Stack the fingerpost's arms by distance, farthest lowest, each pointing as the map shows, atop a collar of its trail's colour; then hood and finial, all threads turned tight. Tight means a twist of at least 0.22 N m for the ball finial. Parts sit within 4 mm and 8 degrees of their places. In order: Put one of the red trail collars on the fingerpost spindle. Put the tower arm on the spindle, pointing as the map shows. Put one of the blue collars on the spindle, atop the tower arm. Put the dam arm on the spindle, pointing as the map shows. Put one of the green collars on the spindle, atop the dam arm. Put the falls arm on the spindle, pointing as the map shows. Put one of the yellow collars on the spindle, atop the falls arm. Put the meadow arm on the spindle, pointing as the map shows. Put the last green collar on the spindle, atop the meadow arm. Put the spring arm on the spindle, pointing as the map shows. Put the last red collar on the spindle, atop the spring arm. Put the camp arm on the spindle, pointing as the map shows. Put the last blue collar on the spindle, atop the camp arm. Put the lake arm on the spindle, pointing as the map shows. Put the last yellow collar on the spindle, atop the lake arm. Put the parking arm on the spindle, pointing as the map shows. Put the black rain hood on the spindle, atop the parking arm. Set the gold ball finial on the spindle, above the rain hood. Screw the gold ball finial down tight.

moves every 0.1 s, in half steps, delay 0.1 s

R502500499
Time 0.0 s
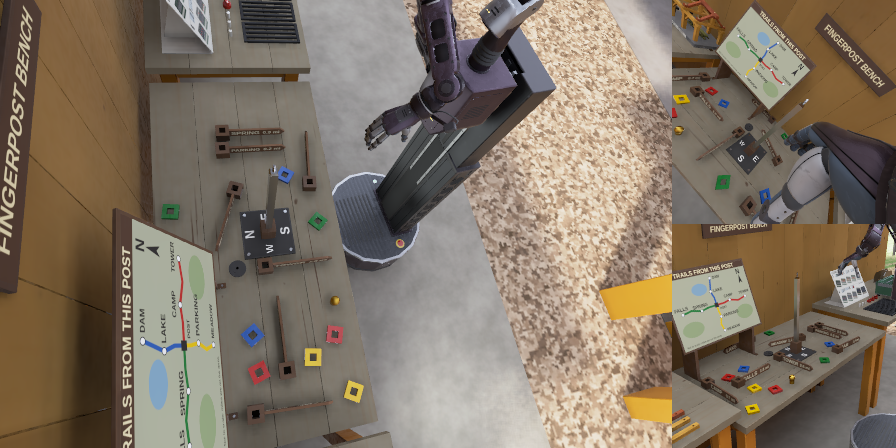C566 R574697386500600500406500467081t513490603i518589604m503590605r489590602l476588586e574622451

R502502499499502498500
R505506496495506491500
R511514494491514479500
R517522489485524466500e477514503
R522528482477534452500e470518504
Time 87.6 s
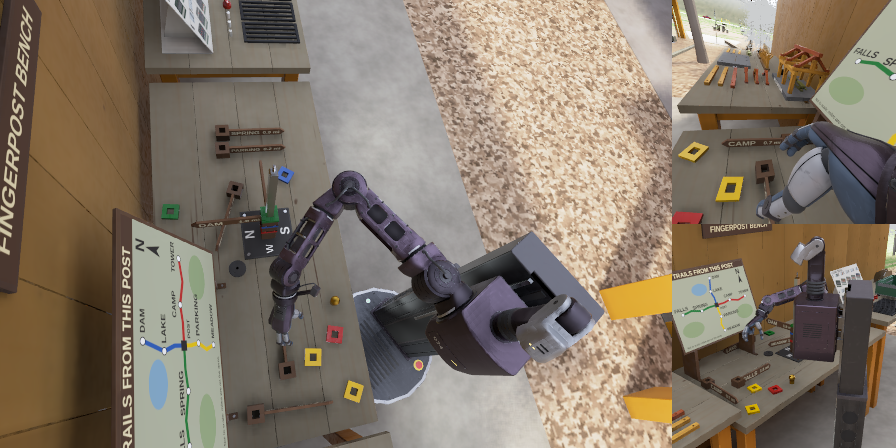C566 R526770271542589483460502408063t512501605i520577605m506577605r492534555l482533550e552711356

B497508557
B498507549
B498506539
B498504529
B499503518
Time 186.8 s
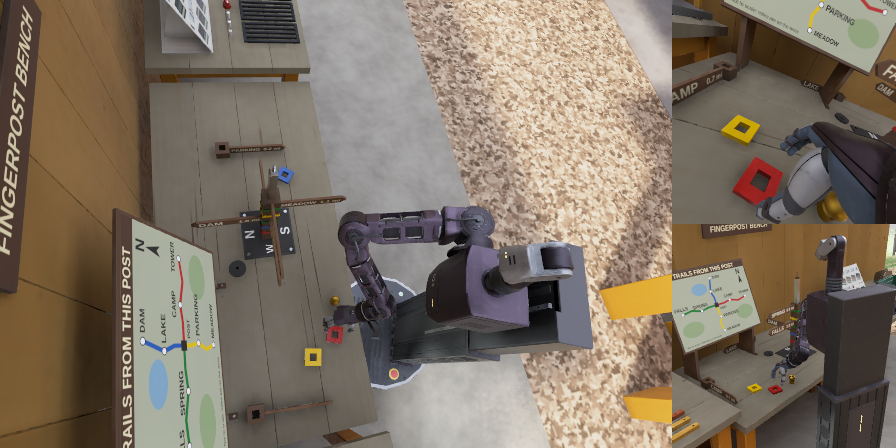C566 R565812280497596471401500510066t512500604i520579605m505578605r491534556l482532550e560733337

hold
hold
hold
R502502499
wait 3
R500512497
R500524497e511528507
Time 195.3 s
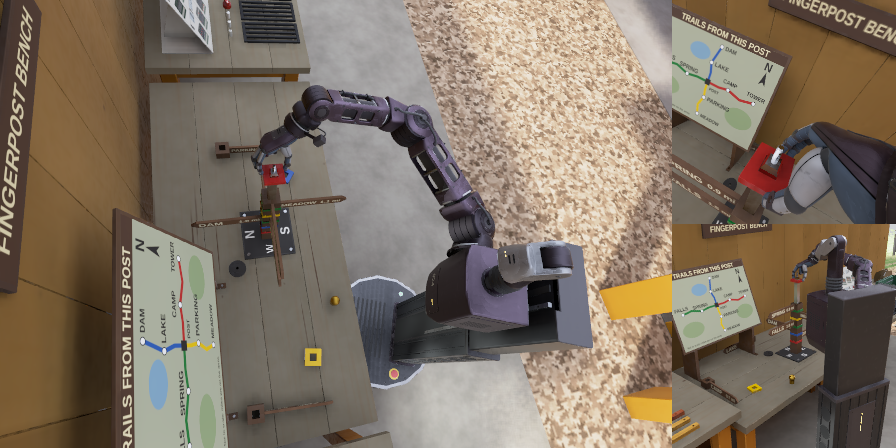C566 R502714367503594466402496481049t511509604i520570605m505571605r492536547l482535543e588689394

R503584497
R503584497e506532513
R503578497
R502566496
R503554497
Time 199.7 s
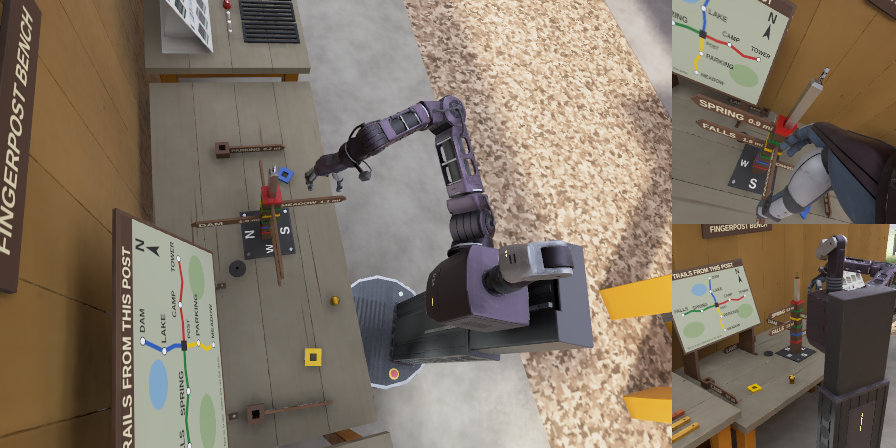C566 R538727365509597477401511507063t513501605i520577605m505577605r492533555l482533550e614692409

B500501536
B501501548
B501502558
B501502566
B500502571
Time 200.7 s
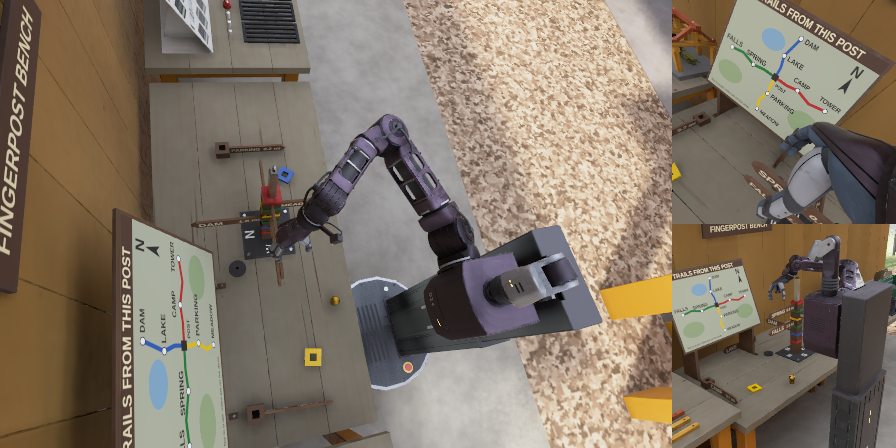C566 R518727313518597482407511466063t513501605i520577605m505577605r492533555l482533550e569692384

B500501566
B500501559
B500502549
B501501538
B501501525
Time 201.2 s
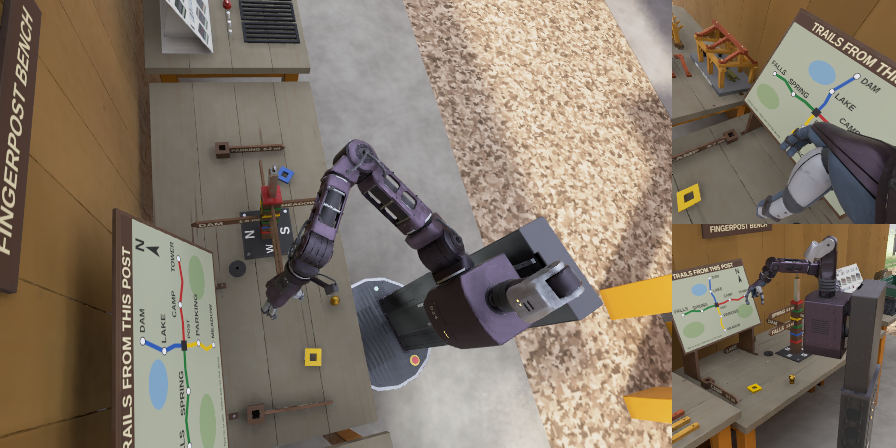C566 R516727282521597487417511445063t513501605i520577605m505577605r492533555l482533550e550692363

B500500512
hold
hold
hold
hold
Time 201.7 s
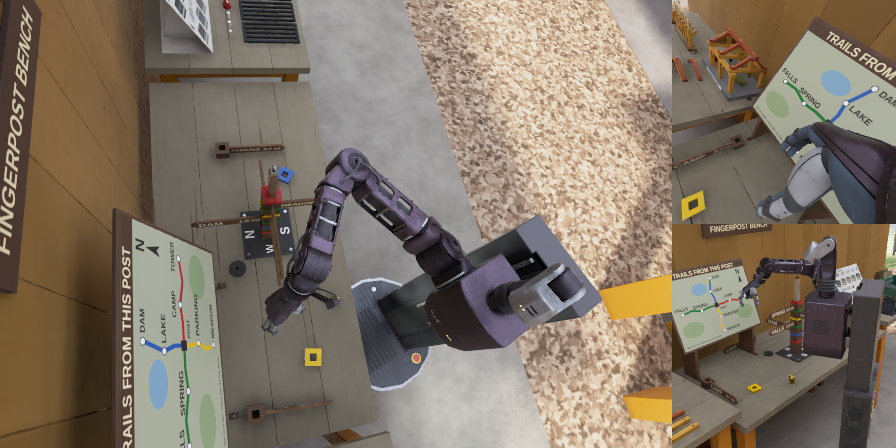C566 R517727276522597488420511441063t513501605i520577605m505577605r492533555l482533550e547692359

R501508492500502500500
R500518484497506500500
R499532470496510498500
R497546458494514499500
R496564444493518498500
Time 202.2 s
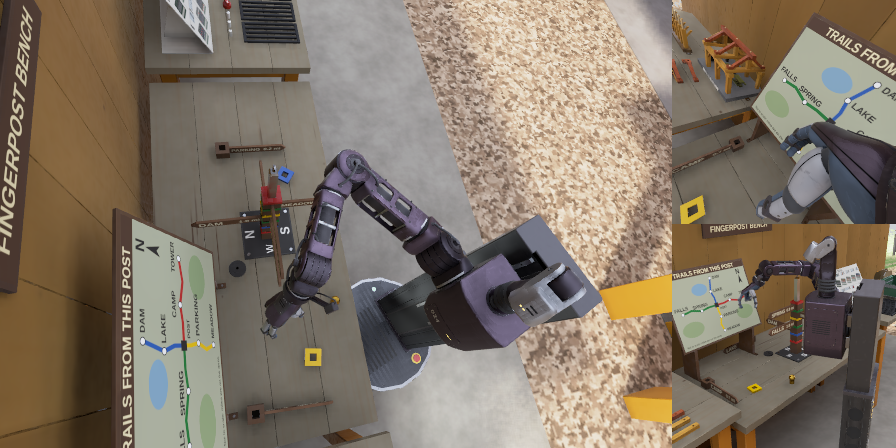C566 R517729274522597486418510444063t513501605i520577605m505577605r492533555l482533550e545692357

R494576435492520499500
R493584431489522499500
R493584431489522499500e469522440
R493584434489522499500e471528439
R493586434490522500500e472538430
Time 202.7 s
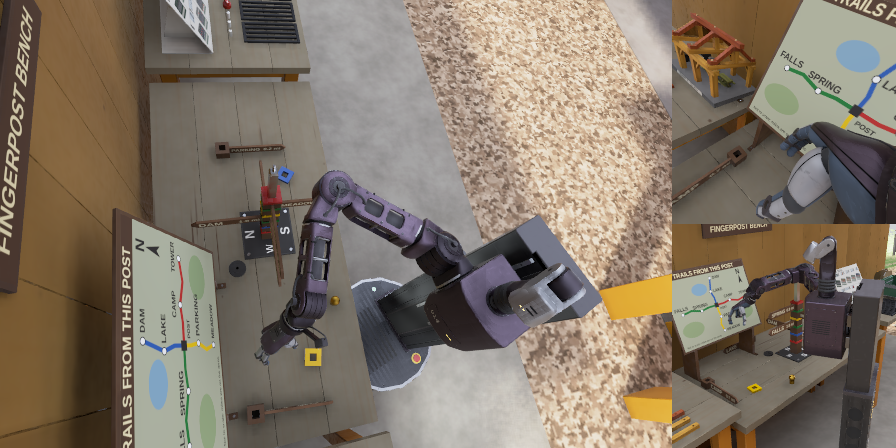C566 R515750257520595474409509459063t513501605i520577605m505577605r492533555l482533550e538696344

R491588435488522502500
R488586435488520502500
R487588436487518503500
R488590438487518503500
R486592442488516504500e498570434
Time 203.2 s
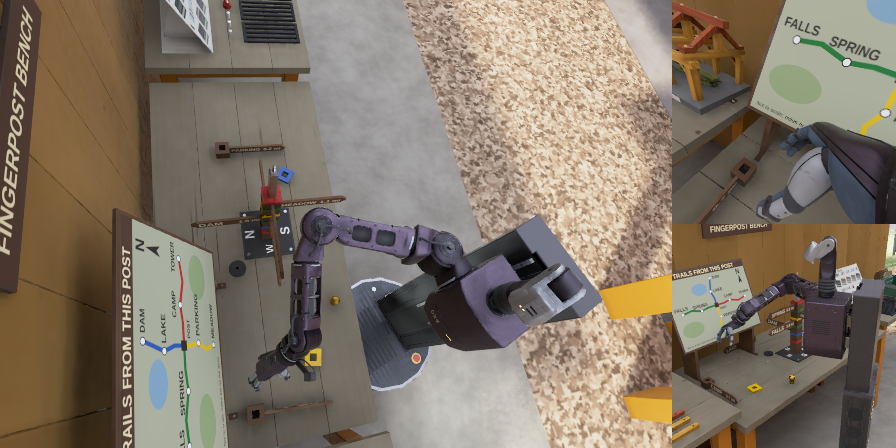C566 R512770241516592464404506474063t513501605i520577605m505577605r492533555l482533550e532709326

R483592444488514504500
R481590451488510504500
R480588457491508505500
R479580465494506505500
R484566474497506503500e519548456
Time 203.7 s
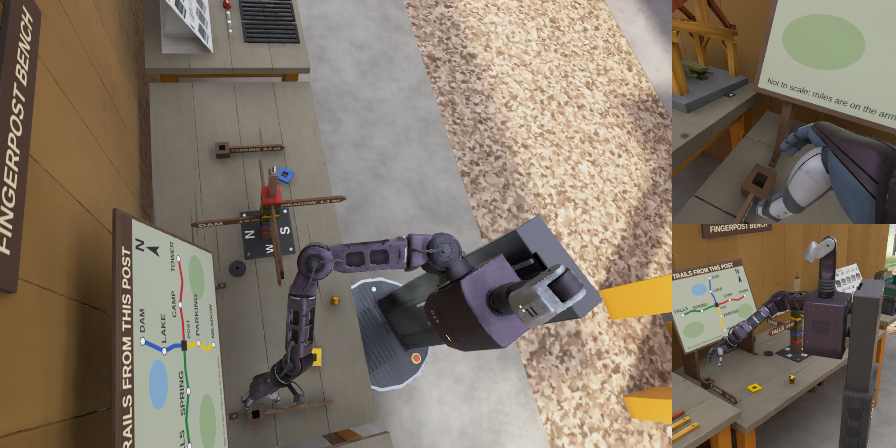C566 R507796226509588453401502485063t513501605i520577605m505577605r492533555l482533550e534729311

R486550483
R488536489498502501500
R492522493
R497512497
R499504498
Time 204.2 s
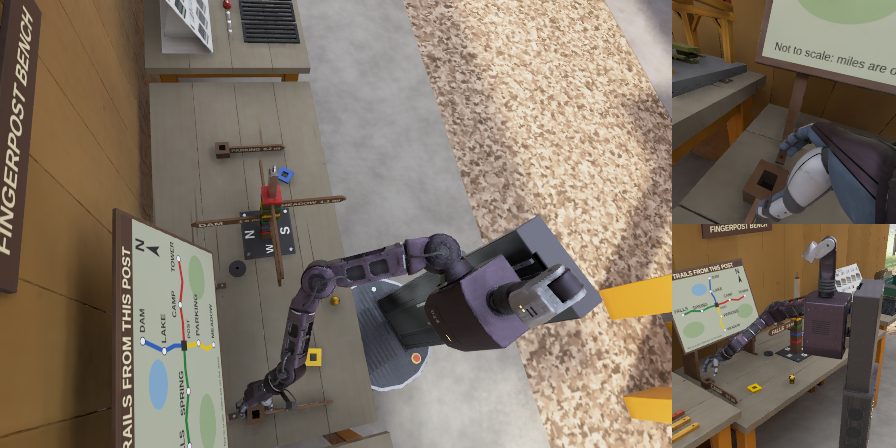C566 R504808221507587451401501487063t513501605i520577605m505577605r492533555l482533550e538738303

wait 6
R503498500
hold
hold
hold
R503510500
R503524500
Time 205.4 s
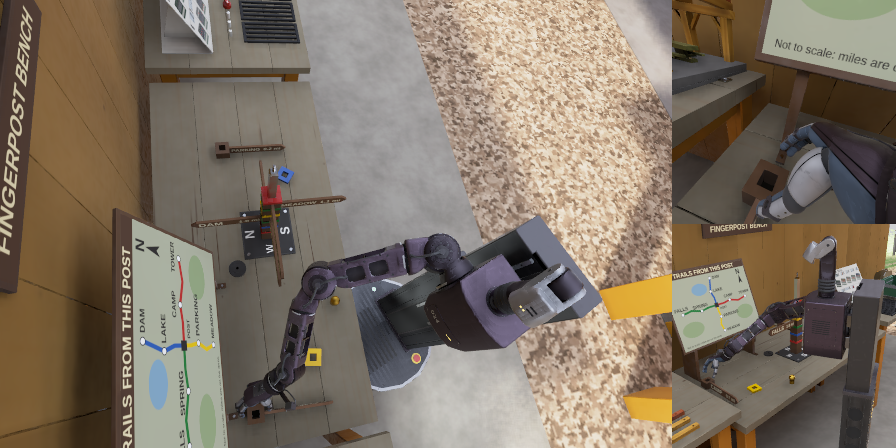C566 R504809221507587451401500487063t513501605i520577605m505577605r492533555l482533550e538738303

R503534500
R502536499t500503500i500494500m500495500
R503536500
R502528499i500494500m500495500
R502518499t500503500i500494500m500495500
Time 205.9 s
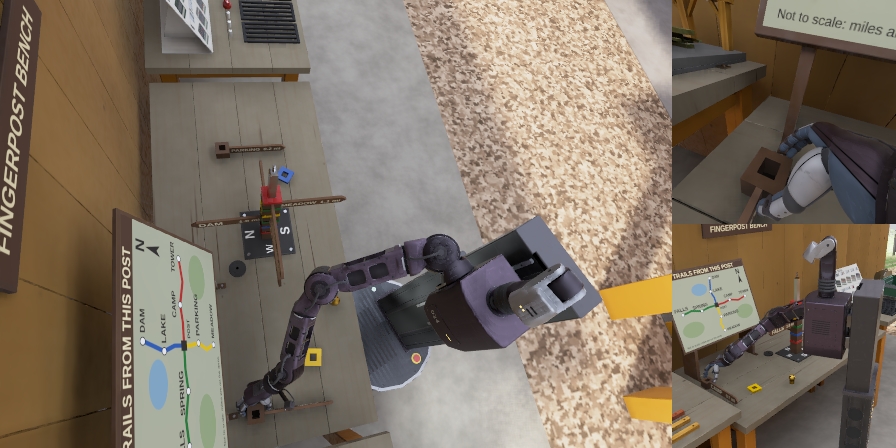C566 R503817221507587451401500487058t513503605i520573605m505574605r492533555l482533550e541744301

R502510499t500503500i500495500m500495500
R503504500t500503500i500495500m500495500
Rt500503500i500501500m500495500
R503500500t500503500i500501500m500495500
Rt500500499i500499500m500499500
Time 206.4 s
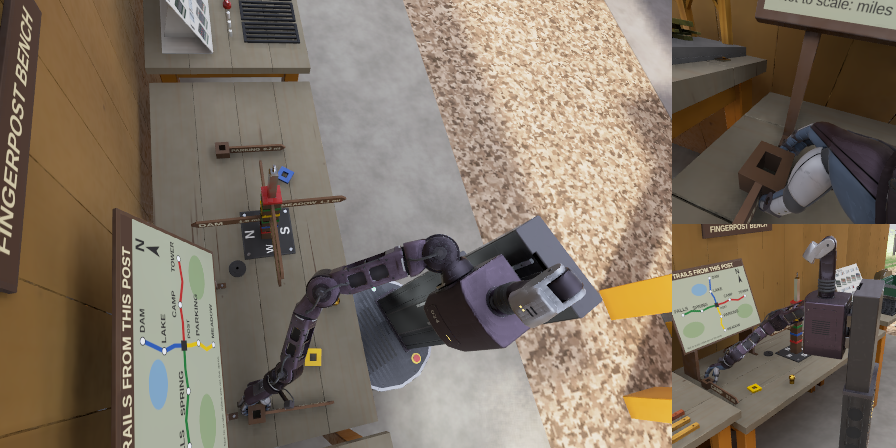C566 R504820221507587451401500487049t513506605i520568605m505567605r492533555l482533550e543746299

Rt501518498i499489499m500492498r500501499l500500499
Rt502537491i498481496m499483494r500500498l501500498
Rt504548483i498476494m499477491r500500497
Rl501500498
Rt505548481i498474493m500475491r500500498l501500498
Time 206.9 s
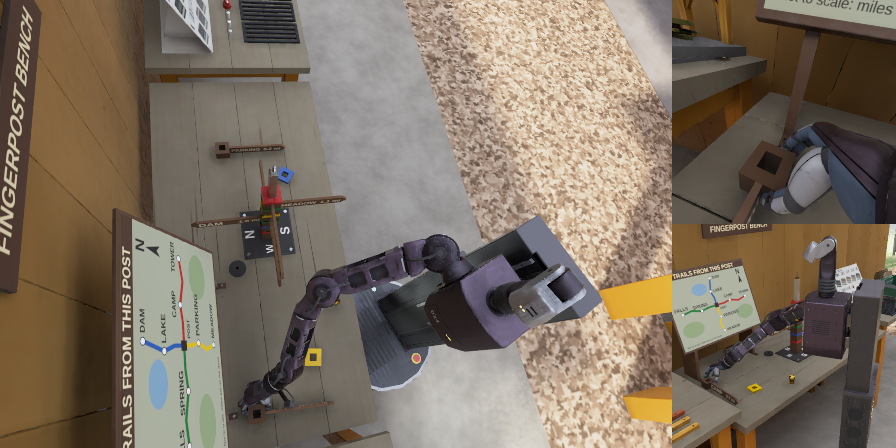C566 R504820221507587451401500487044t513509604i519565605m505565605r492534553l483533548e543746299

R502492499r500500498e496490498
R502482499r500500498l500500498e491484502
R502464499e485476510
R503448500r500500498l500500498e480466519
R501436502e476460522
R503440500e480464516
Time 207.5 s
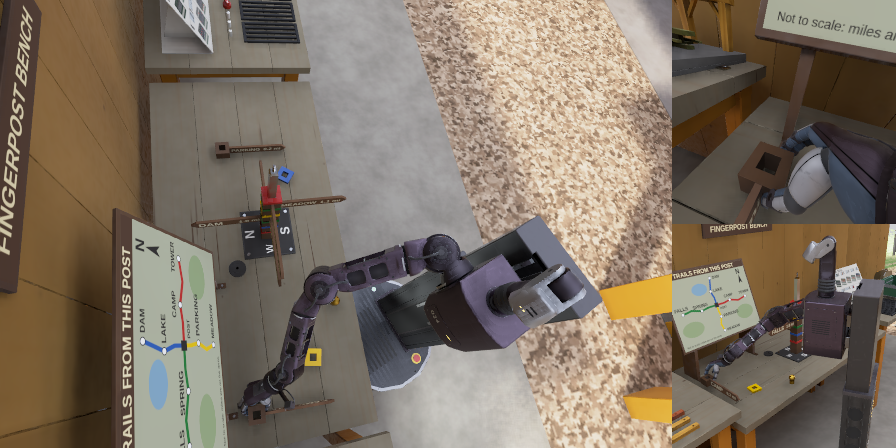C566 R503814221506587451401500487043t512509605i520565605m507565605r492533550l482533546e540741301

R506440501500496500500m498474490r500501498l500501499e481460518
R509436505503492500500e480454524
R516422510504486502500e478440533
R521406514506480501500e478428536
R525396518506476501500t507548481r499501499l500501499e480416539
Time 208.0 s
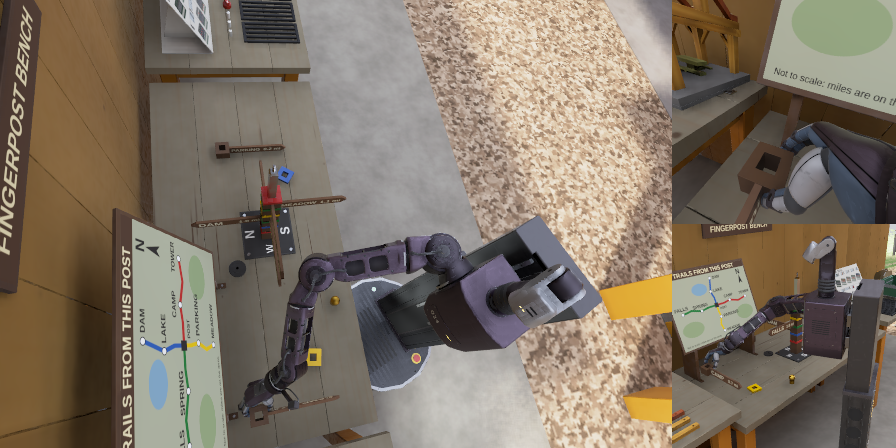C566 R505798222508588452402500482043t512509605i520565605m507565605r492534548l482534544e535730307

R528392519508474501500e485408535
R529392520508472501500e491406536
R531390519508470501500
R531390519507470502500
R531390519508470504500e510416531
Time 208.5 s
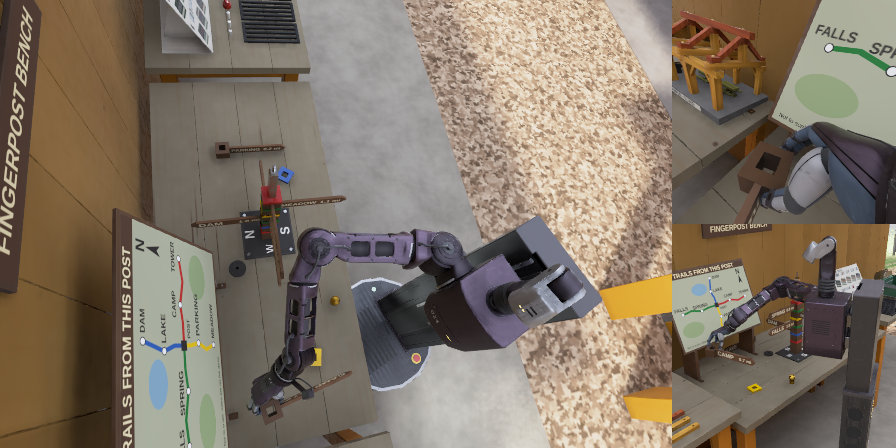C566 R512771228517591461408500460043t512509605i520565605m507565605r491535547l482535543e532707317

R531390519508470504500e515414531
R531388516505468503500e518424529
R530390514504468502500e520438530
R529386513503468503500e520450530
R529388510503468503500e516464526
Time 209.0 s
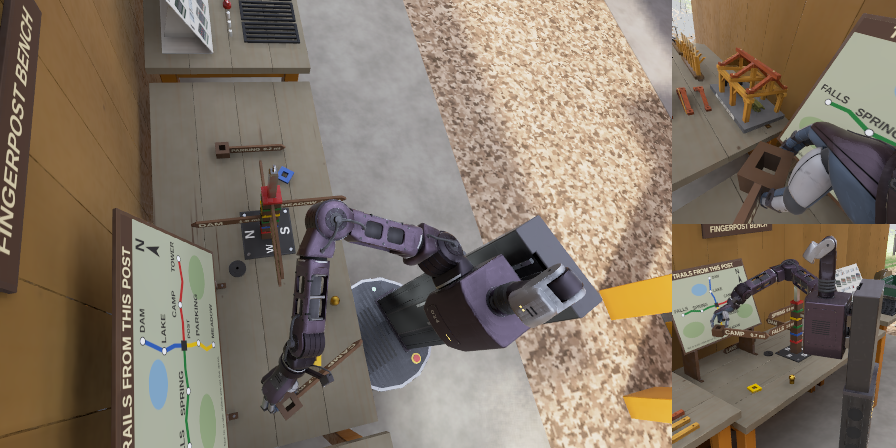C566 R519744233523593472422500438043t513509605i520565605m507565605r491535547l482535543e535688326

R530390509500466503500e514472520
R529388504498464501500t507548480r500501499e511476514
R528386503497464500500e509480505
R527386501496464498500e507482497
R528388500496464498500
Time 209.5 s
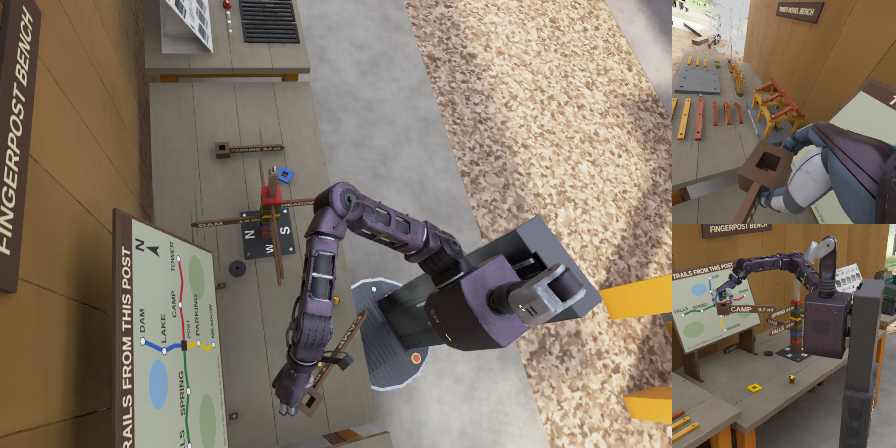C566 R526716236528594479444499417043t514509605i520565605m507565605r491536547l482535543e539680330

R527392499493466498500
R525398495493466498500
R522412495495470497500
R519428495496474495500
R515446496496482495500
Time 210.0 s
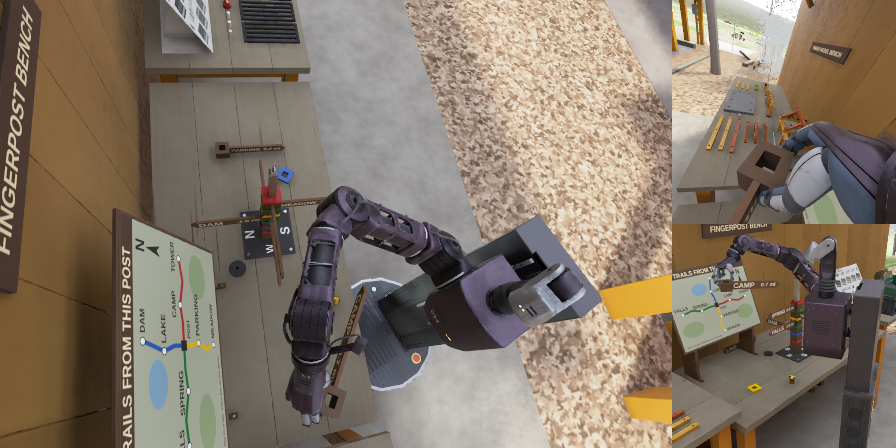C566 R532690236535592485471495404043t515509605i520565605m507565605r491536547l482535543e540676324

R509464495497488497500e506486482
R506480498
R506490498500498500500
hold
hold
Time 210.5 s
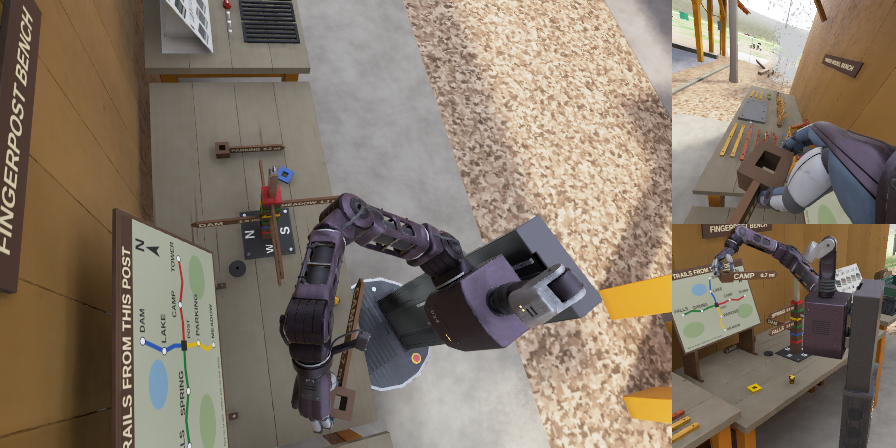C566 R534681235539591487481494402043t515509605i520565605m507565605r491536547l482535543e541673320

Rt503548480m497475490
hold
hold
hold
R504500499
hold
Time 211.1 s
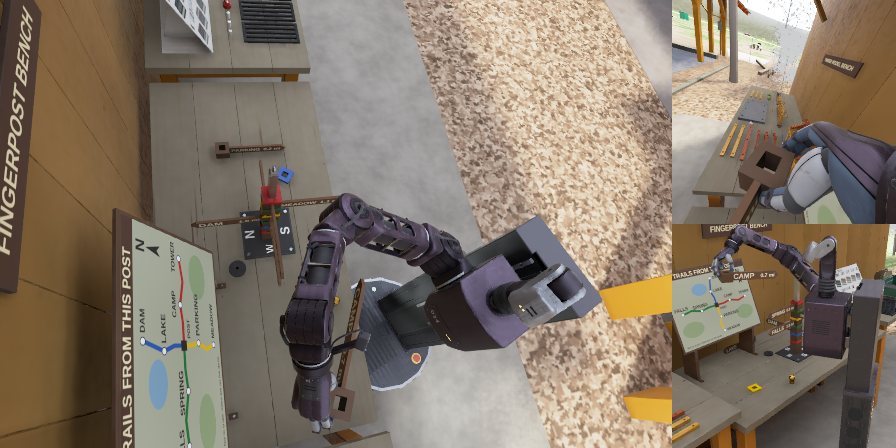C566 R534681235539591486481494402043t514509605i519565605m504565605r491536547l482535543e541673320

hold
hold
B500498500
Rt503548481 B498494501
B496488502
B495481503
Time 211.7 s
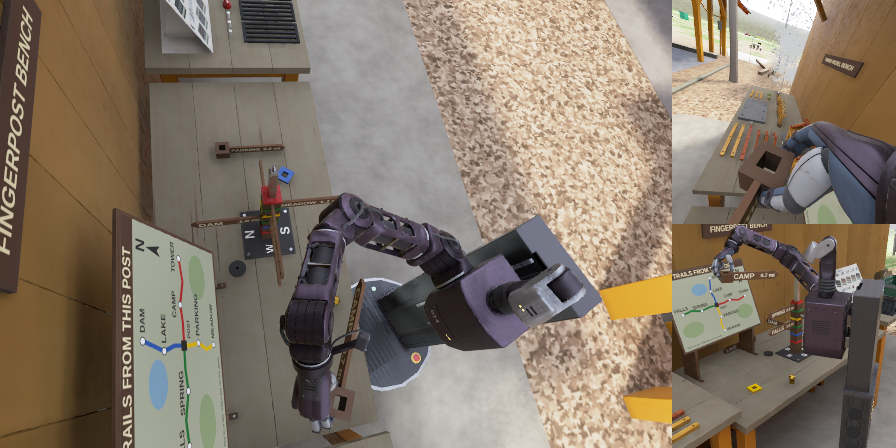C566 R534682235539591487481494402043t514509605i519565605m504565605r491536547l482535543e540673321

R504496505 B493474504
B491467506
B490461507
B489456507
B487452507
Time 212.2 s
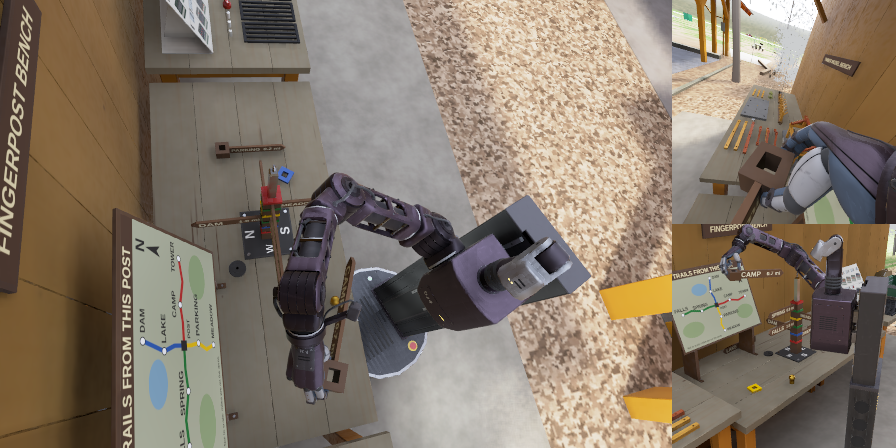C566 R531681248539591487482494402043t513509605i519565605m504565605r491536547l482535543e535673333

B486447508
B485443510
B485440510
Rt503548481m500475491 B484437510
B483436510
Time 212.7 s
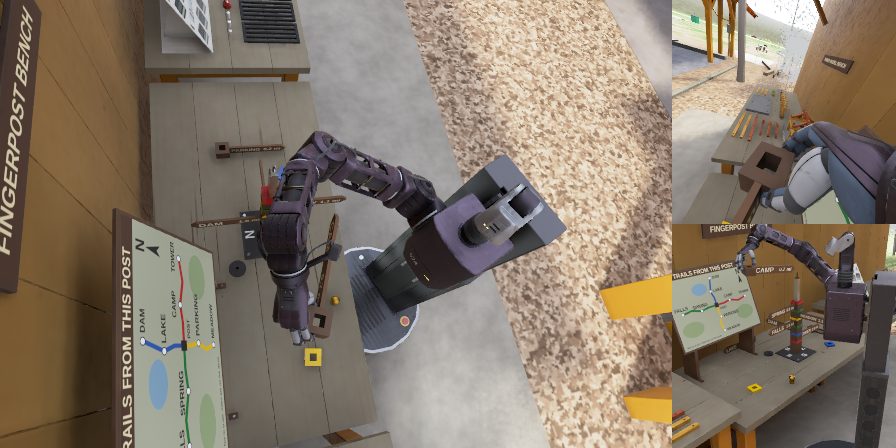C566 R523681273539591488485494401043t513509605i519565605m504565605r491536547l482535543e525673358

B483435511
B483434511
B483434511
B483435510
B483437510
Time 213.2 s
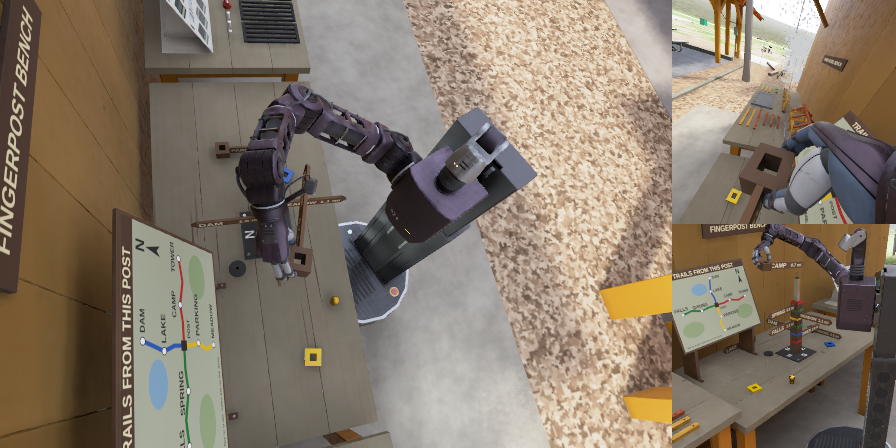C566 R513682302540591490489494401043t509510604i519565605m505566606r491536547l482535543e512673387

Rt508547481i499475492m499474489 B484439510
B485442510
B486446509
B486449508
B488454507
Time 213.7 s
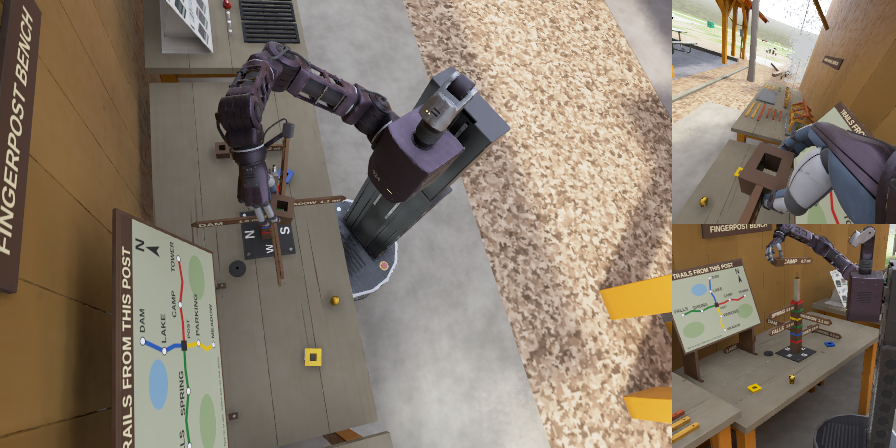C566 R503681329540591491493494400043t510509604i521564605m505565605r491536547l482535543e499673414

B490460506
Rt509548481i497476493m499475490 B491466506
B492472505
B494478504
B496485502
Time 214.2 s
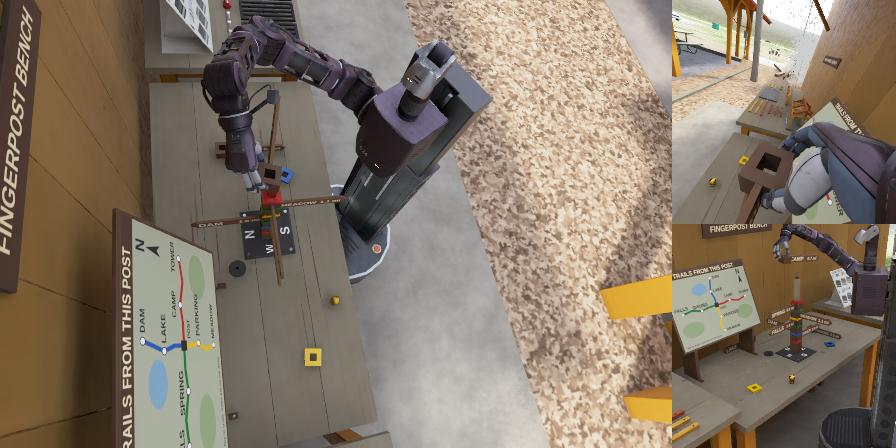C566 R496682346540591492495494400043t512509605i521565605m503565605r491536547l482535543e490673430

B498491501
hold
hold
hold
hold
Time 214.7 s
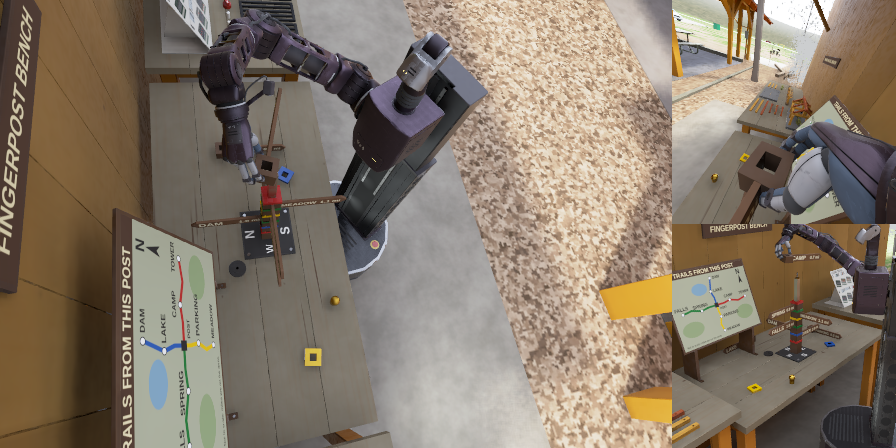C566 R495682349540591493496494400043t514509605i520565605m503564605r491536547l482535543e488673434

hold
Rt504548481i497475493m502476491
hold
hold
R505504506502496499500
